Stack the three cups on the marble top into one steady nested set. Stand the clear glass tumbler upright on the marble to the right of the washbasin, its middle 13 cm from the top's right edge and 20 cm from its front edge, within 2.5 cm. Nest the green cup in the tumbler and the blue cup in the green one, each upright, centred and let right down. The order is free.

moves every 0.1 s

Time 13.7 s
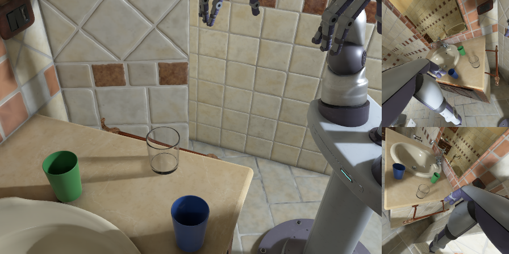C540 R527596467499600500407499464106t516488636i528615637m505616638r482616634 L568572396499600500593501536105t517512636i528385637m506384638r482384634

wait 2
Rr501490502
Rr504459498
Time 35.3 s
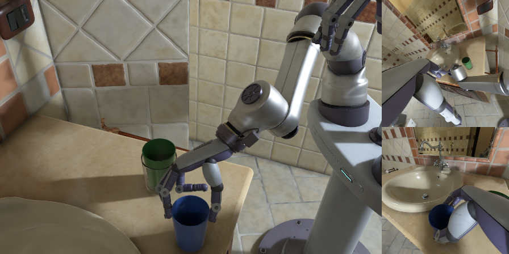C540 R499649364490581442401500516066t517509637i526591638m505591638r489530585 L568572396499600500593501536105t517512636i528385637m505384638r482384634

R499479501i499493499m500494499r500499495
R497466506t500510499r500499495
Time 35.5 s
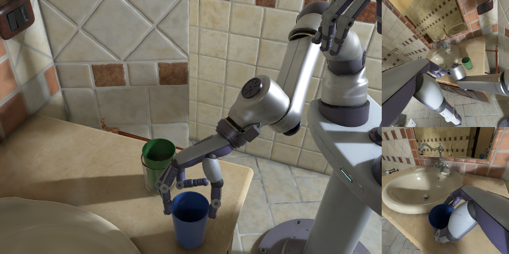C540 R499645364490581442401500516065t517509637i526591638m506591638r489529582 L568572396499600500593501536105t517512636i528385637m505384638r482384634

R495458511501500500500r500499495
R492456519r500499495
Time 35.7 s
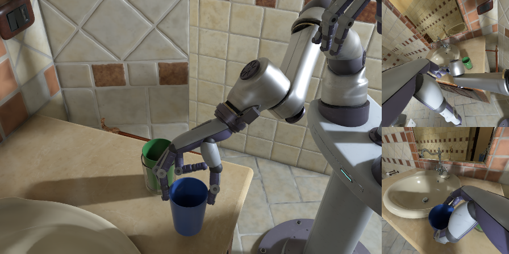C540 R498636367490581442401500516065t516509637i526591638m506590638r489528579 L568572397499600500593501536105t517512636i528385637m506384638r482384634

R489460525t501511500m500495499r500499495
R484466533i500495500r500499495
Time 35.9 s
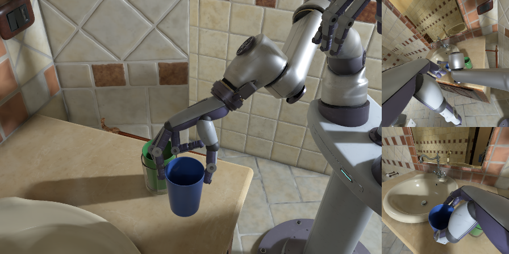C540 R496627372490581442401500516065t516509637i526591638m505590638r489528576 L568572397499600500593501536105t517512636i528385637m506384638r482384634

R482472538r500500495
R481478542
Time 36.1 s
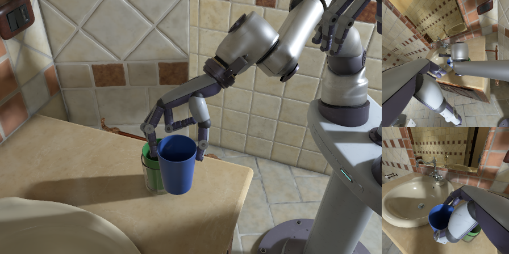C540 R492621381490581442401500516065t516509637i526591638m506590638r489527573 L568572396499600500593501536105t517512636i528385637m506384638r482384634

R482482542
R481486543
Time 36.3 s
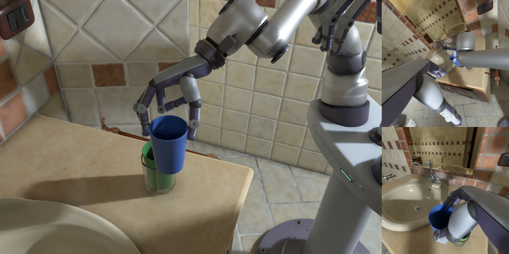C540 R488617390490581442401500516065t516509637i526591638m506590638r489528571 L568572396499600500593501536105t517512636i528385637m506384638r482384634

R482491540
R488502527
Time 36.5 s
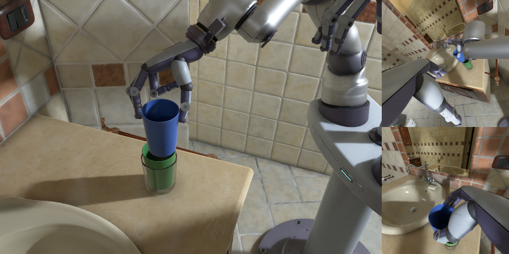C540 R484614399490581442401500516065t516509637i526591638m505590638r489528571 L568572396499600500593501536105t517512636i528385637m506384638r482384634

R495512512
R498510504
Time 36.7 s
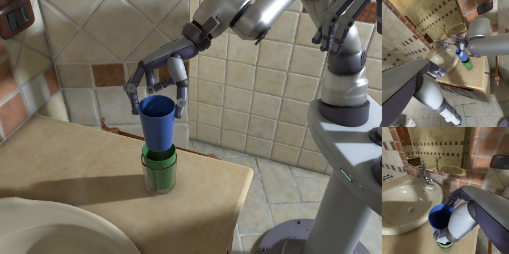C540 R483617402490581442401500516065t516509637i526591638m505590638r489528571 L568572396499600500593501536105t517512636i528385637m506384638r482384634

R500504501
hold
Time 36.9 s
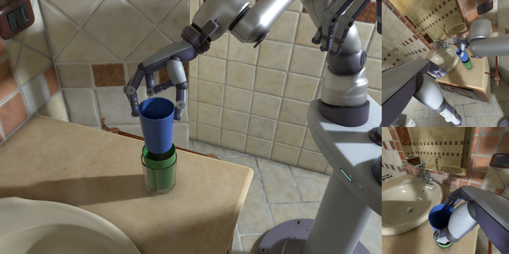C540 R483618403490581442401500516065t516509637i526591638m506590638r489528571 L568572396499600500593501536105t517512636i528385637m506384638r482384634

R500500499
hold
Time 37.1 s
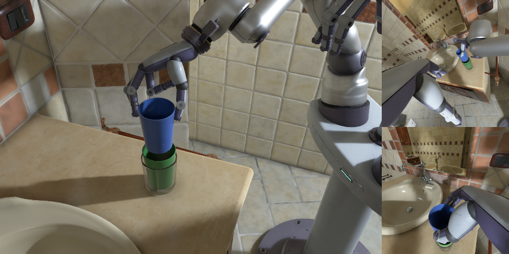C540 R483618403490581442401500516065t516509637i526591638m505590638r489528571 L568572396499600500593501536105t517512636i528385637m505384638r482384634

R500501500
R499509500
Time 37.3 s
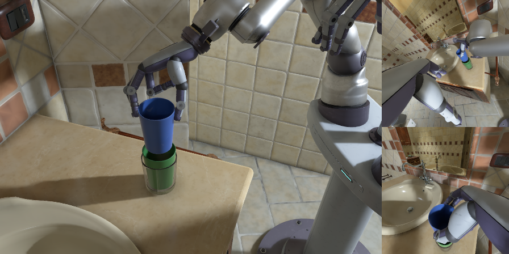C540 R483618403490581443401500516065t516509637i526591638m506590638r489528571 L568572396499600500593501536105t517512636i528385637m506384638r482384634

R498518501
R498527501
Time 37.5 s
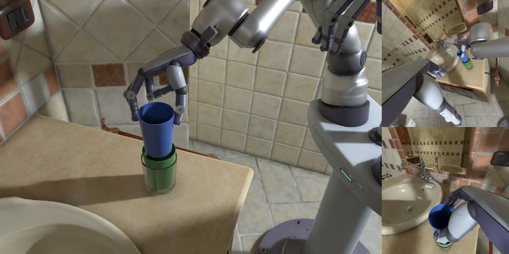C540 R482622403490581443401500516065t516509637i526591638m506590638r489528571 L568572396499600500593501536105t517512636i528385637m505384638r482384634

R499531501
R500527500
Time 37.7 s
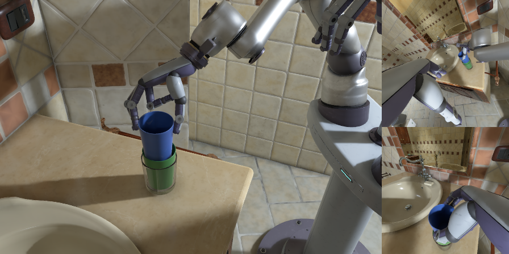C540 R482629403490581443401500516065t517509637i526591638m506590638r489528571 L568572396499600500593501536105t517512636i528385637m505384638r482384634

R501520500
R501513500
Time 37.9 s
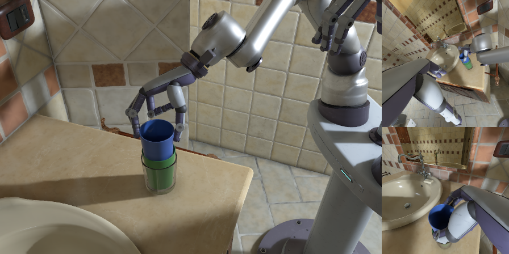C540 R482633403490581443401500516065t517509637i526591638m505590638r489528571 L568572396499600500593501536105t517512636i528385637m505384638r482384634

R501510500
R500506500
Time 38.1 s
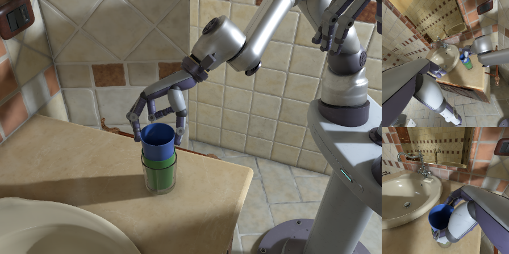C540 R483635403490581442401500516065t517509637i526591638m505590638r489528571 L568572396499600500593501536105t517512636i528385637m506384638r482384634

hold
R500502500500500499500
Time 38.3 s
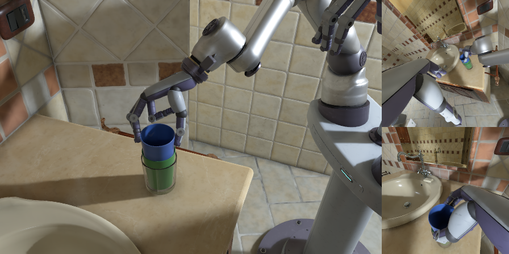C540 R482635403490581442401499516065t517509637i526591638m505590638r489528571 L568572396499600500593501536105t517512636i528385637m506384638r482384634

Rt499511499i500494500r500500499
hold
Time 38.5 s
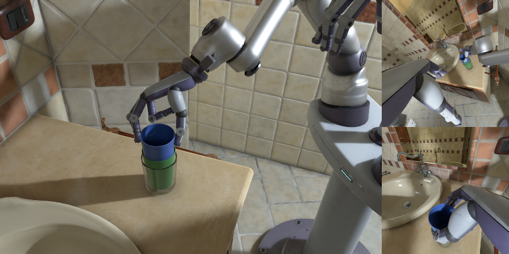C540 R482635403491581442401500516065t517509637i526591638m505590638r489528571 L568572396499600500593501536105t517512636i528385637m505384638r482384634

R500502500500500500500t499508500i500495500m500496500
R499501500t500503500i500498500m500499500r500500501
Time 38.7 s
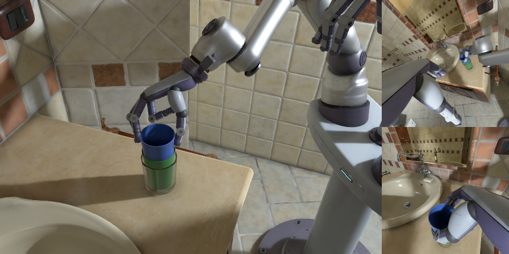C540 R482635403490581442401500516065t517509637i526591638m506590638r489528570 L568572396499600500593501536105t517512636i528385637m506384638r482384634

Rt500499500i500501500m500501500r500500501
R500501500t500499500
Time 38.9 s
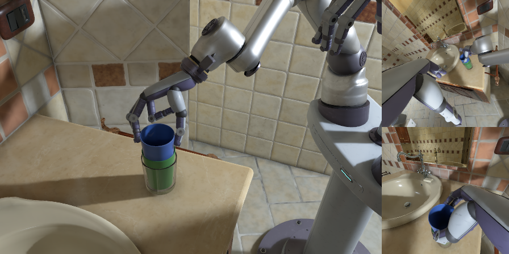C540 R482635403490581442401500516067t517508637i526592638m505591638r489528571 L568572396499600500593501536105t517512636i528385637m505384638r482384634

Rt500498500i500502500m500502500
Rt500498500i500503500m500503500
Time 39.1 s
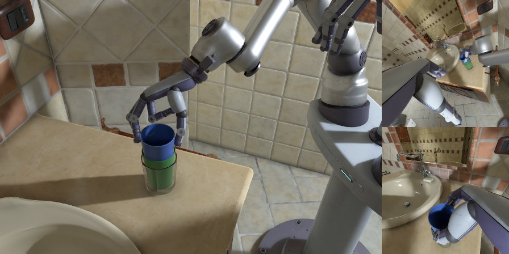C540 R482636403491581442401500516069t517507637i526592638m506592638r489528571 L568572396499600500593501536105t517512636i528385637m506384638r482384634

Rt500495500i501507500m500507500r500500503
R500499500t500490500i501511500m500512500r500501509
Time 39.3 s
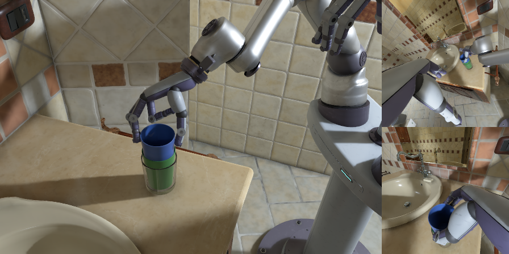C540 R482636403491581442401500516073t517505637i527595638m505595638r489528572 L568572396499600500593501536105t517512636i528385637m505384638r482384634

R500497500t500487500i501513500m500515500r500501511
R501490501t500491500i501510500r500502510
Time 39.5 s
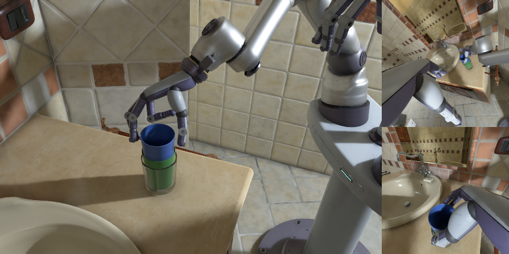C540 R482635403491581442401500516090t517497637i527604638m505604638r489528579 L568572396499600500593501536105t517512636i528385637m506384638r482384634

R505482504r500502508
R515474512r500502506
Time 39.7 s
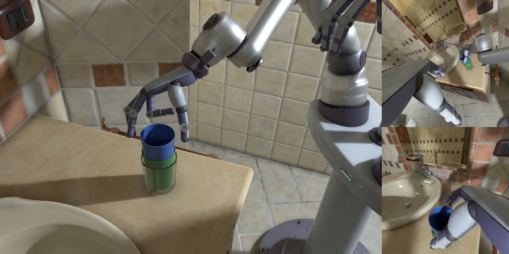C540 R483632404491581442401500516100t517493637i528609638m505609638r489529584 L568572396499600500593501536105t517512636i528385637m505384638r482384634

R525468519
R530468524
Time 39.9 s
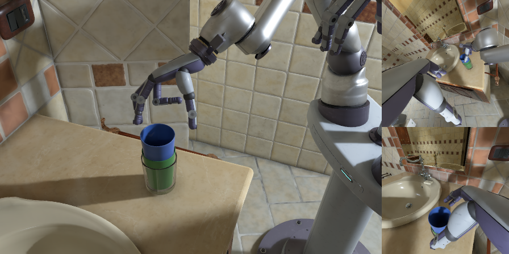C540 R489625408490581442401500516100t517493637i528609638m505610638r489531587 L568572396499600500593501536105t517512636i528385637m505384638r482384634

R531472525
R525480520
